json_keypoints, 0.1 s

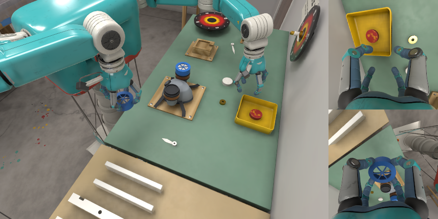R 392 -156 1088, -1 0 -100, -50 87 1, 50, tips 0 -33 122, 30 0 122, 0 31 122, -34 0 122. L 642 222 999, 24 -3 -97, -56 -82 -12, 63, tips 0 39 123, 38 0 123, 0 -38 123, -38 0 123. Base. Camera 743 -371 1528, -41 47 -78, 77 64 -3
{"right": {"points": [392.8, -156.4, 1207.7, 409.2, -186.5, 1087.4, 374.1, -125.6, 1087.9], "thumb": [0.0, -32.6, 122.3], "index": [29.7, 0.0, 122.0], "middle": [0.0, 31.2, 122.1], "ring": [-34.1, 0.0, 122.2]}, "left": {"points": [613.1, 224.6, 1115.5, 618.1, 187.4, 994.2, 665.1, 255.7, 1003.8], "thumb": [0.0, 38.5, 122.6], "index": [38.3, 0.0, 123.2], "middle": [0.0, -38.3, 123.3], "ring": [-38.4, 0.0, 123.2]}, "base": [0.0, 0.0, 0.000]}

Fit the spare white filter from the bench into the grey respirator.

{"right": {"points": [392.8, -156.2, 1207.7, 405.6, -180.0, 1087.5, 377.8, -131.9, 1087.9], "thumb": [0.0, 3.0, 103.1], "index": [-18.3, 4.0, 83.0], "middle": [0.0, -18.8, 80.1], "ring": [15.8, 4.0, 84.2]}, "left": {"points": [583.9, 248.7, 1113.1, 577.7, 212.2, 991.6, 625.1, 280.8, 997.3], "thumb": [0.0, 38.6, 122.6], "index": [38.5, 0.0, 123.2], "middle": [0.0, -38.5, 123.2], "ring": [-38.6, 0.0, 123.1]}}
